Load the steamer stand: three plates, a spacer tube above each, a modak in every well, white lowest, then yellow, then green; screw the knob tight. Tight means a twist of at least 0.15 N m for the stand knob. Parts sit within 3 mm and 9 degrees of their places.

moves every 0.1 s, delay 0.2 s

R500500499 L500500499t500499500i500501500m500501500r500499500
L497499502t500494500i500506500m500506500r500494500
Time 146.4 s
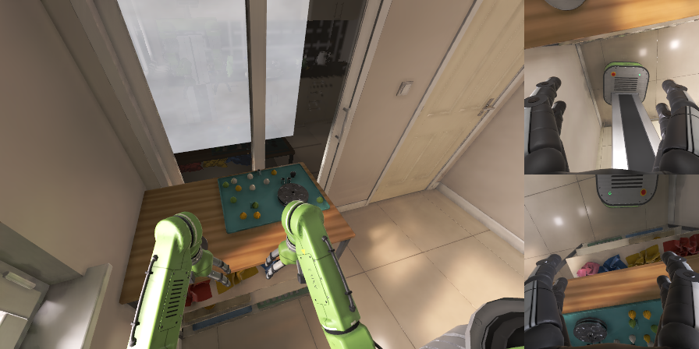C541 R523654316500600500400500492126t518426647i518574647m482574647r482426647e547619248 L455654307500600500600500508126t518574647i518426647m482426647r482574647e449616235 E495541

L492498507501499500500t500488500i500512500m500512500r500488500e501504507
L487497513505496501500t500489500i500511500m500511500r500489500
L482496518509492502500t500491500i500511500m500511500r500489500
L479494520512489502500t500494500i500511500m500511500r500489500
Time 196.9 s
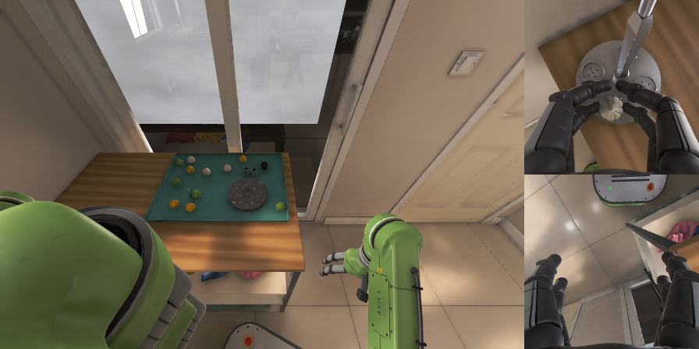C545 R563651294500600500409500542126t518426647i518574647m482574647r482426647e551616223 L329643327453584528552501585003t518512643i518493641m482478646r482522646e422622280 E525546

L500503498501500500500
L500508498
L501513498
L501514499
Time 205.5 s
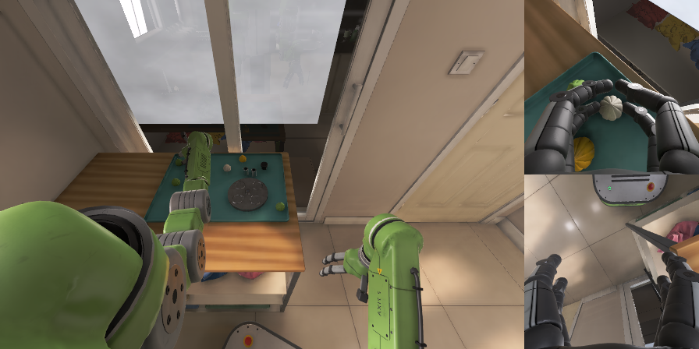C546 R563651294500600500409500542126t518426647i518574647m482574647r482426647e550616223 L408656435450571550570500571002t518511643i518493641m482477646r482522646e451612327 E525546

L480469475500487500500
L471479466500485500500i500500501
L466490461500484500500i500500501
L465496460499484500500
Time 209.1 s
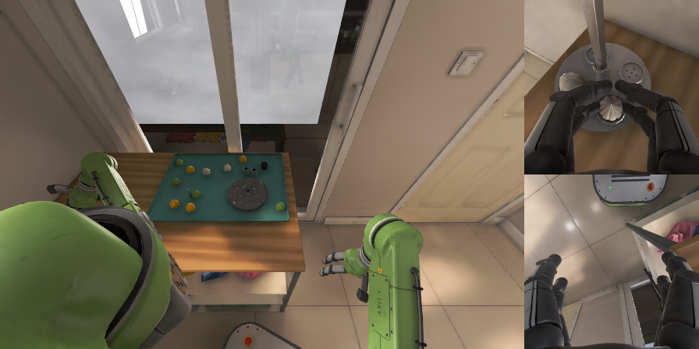C546 R563651294500600500409500542126t518426647i518574647m482574647r482426647e551616223 L330651344438570466452500588002t518511643i518493642m482477646r482522646e420614307 E525546

hold
Lt500512504i500494503m500496500r500504500
hold
Lt500511502i500493502
Lt500508501i500494502m500496500r500504500
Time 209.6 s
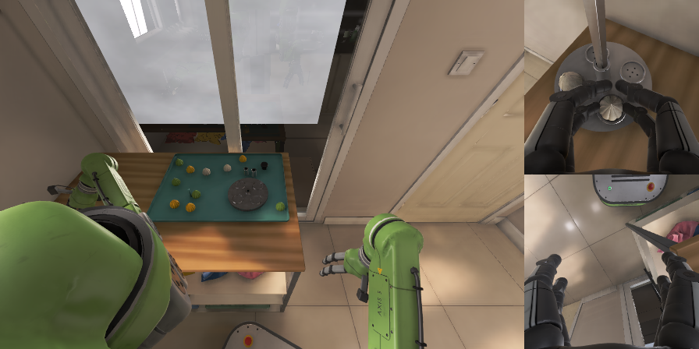C546 R563651294500600500409500542126t518426647i518574647m482574647r482426647e551616223 L330651343438570466452500588006t518514644i518492643m482477646r482523646e420615307 E525546

Lt500507500i500494501m500496500r500504500
Li500494501
Lt500502500i500495501m500499500
Li500495500
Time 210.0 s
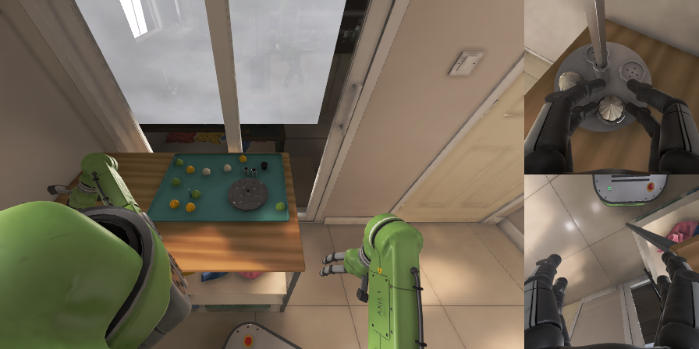C546 R563651294500600500409500542126t518426647i518574647m482574647r482426647e551616223 L330651343438570466452500588028t518528647i518484645m482472646r482528646e420615307 E525546

Li500495500
Li500495500
Li500494501
Li500494500
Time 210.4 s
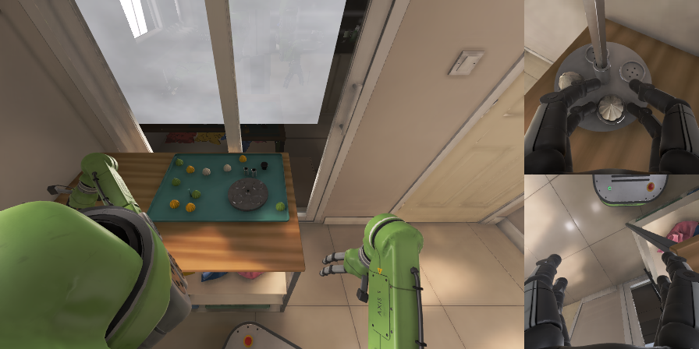C546 R563651294500600500409500542126t518426647i518574647m482574647r482426647e551616223 L330651343438570466452500588036t518530646i518478646m482470646r482529646e420615307 E525546

L501498499i500496500
L501492500501500499500i500498500
L504486503501500498500
L515482513502499496500
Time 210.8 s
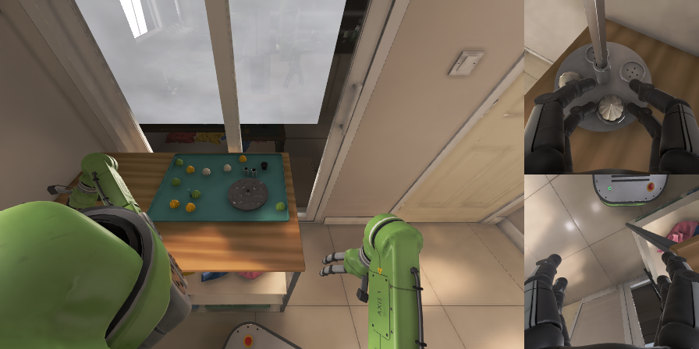C546 R563651294500600500409500542126t518426647i518574647m482574647r482426647e551616223 L330651343438570466452500588042t518530646i518471646m482470646r482529646e420615307 E525546

L527483523504500493500
L535486530505500491500
L541492531506499490500
L544496529506499488500
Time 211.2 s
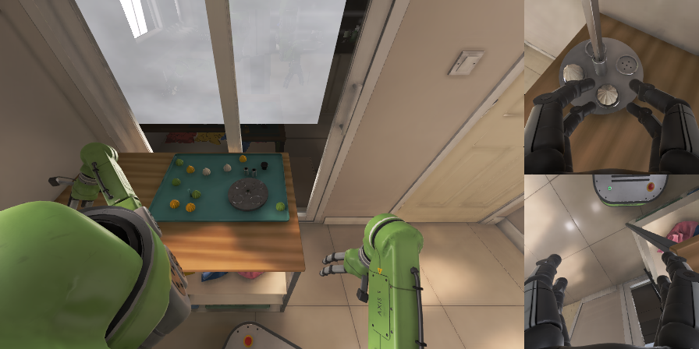C545 R563651294500600500409500542126t518426647i518574647m482574647r482426647e551616223 L336645349442575469452500588043t518530646i518471646m482470646r482529646e421611310 E525546

L546498526507499487500
L548499523508498487500
L550501521508497486500
L550501521508497485500
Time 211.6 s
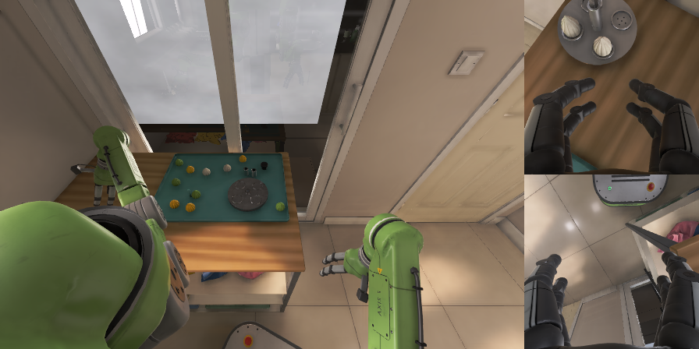C546 R563651294500600500409500542126t518426647i518574647m482574647r482426647e551616223 L354643362455586476451500587043t518530646i518471646m482470646r482529646e425606315 E525546

L549501520508496485500
L549502520508495486500
L549502520508494487500
L550502520509493487500
